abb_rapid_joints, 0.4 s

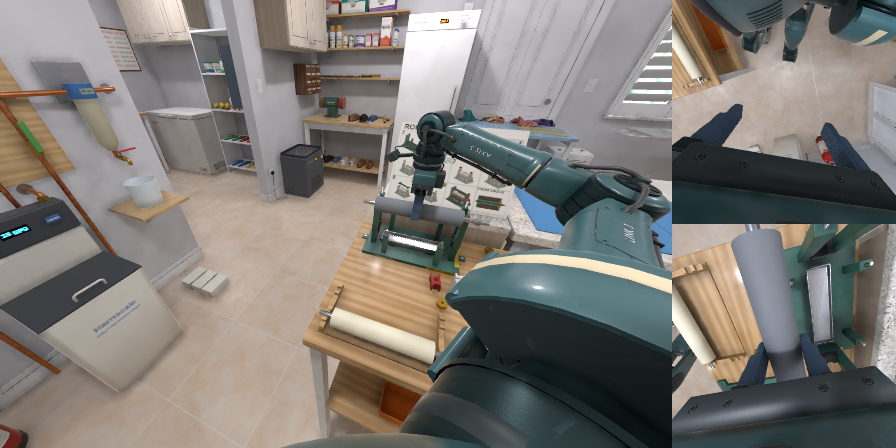R joints 84 89 -71 92 -89 103 -27, 365 -542 200, -1 1 -100, 50 -87 -1, 43. L joints 153 38 -101 113 -34 98 -106, 260 124 419, 0 0 -100, 0 100 0, 110. Torso joints 383. Base. Head -39 34. Camera 99 -56 509, 64 -51 -57, -62 -78 0
T_ROB_R: MoveAbsJ [83.6,89.4,-70.9,92.3,-89.1,103.0,-27.0], vmax, fine, tool0;
T_ROB_R: g_MoveTo 42.9;
T_ROB_L: MoveAbsJ [153.3,38.0,-101.0,112.6,-33.5,98.4,-106.0], vmax, fine, tool0;
T_ROB_L: g_MoveTo 110.0;
Set_torso [383.3];
Set_base [0.0,0.0,0.0];
Set_head [-38.6,34.5];

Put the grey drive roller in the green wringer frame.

T_ROB_R: MoveAbsJ [90.9,79.1,-69.9,67.2,-98.7,109.6,-43.5], vmax, fine, tool0;
T_ROB_R: g_MoveTo 34.7;
T_ROB_L: MoveAbsJ [153.3,38.2,-101.1,113.0,-33.6,98.2,-105.9], vmax, fine, tool0;
Set_torso [385.0];
